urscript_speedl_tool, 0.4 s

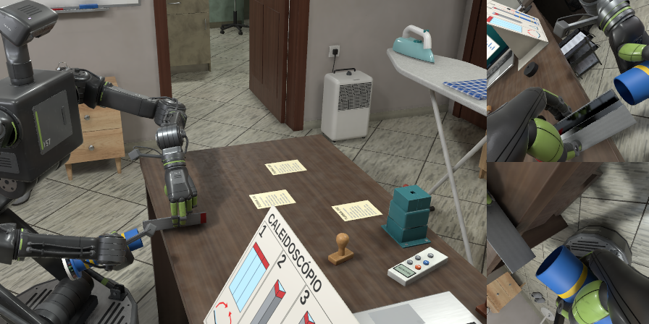R -344 806 1183, -42 3 91, 27 96 9, 14, tips 17 32 122, 21 61 123, 4 61 122, -12 58 119, -28 71 109. L -183 766 1220, 0 100 2, -31 -1 95, 26, tips 15 -25 124, 24 -66 125, 6 -66 125, -10 -41 63, -22 -40 57. Base. Camera 796, 0 44 90, 100 0 0

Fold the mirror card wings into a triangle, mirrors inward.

speedl(in_tool([0.000, 0.000, 0.000, 0.00, 0.00, 0.00]), a=5) # right
rq_move(255) # right
set_thumb([0.000, 0.000, 0.000]) # right
set_index([0.000, 0.000, 0.000]) # right
set_middle([0.000, 0.000, 0.000]) # right
set_ring([0.000, 0.000, 0.000]) # right
set_little([0.000, 0.000, 0.000]) # right
speedl(in_tool([0.001, 0.005, 0.005, 0.21, 0.01, 0.00]), a=5) # left
rq_move(190) # left
set_thumb([0.000, 0.000, 0.000]) # left
set_index([0.000, 0.000, 0.000]) # left
set_middle([0.000, 0.000, 0.000]) # left
set_ring([0.000, 0.000, 0.003]) # left
set_little([0.002, 0.003, 0.002]) # left
set_base([0.000, 0.000, 0.000])
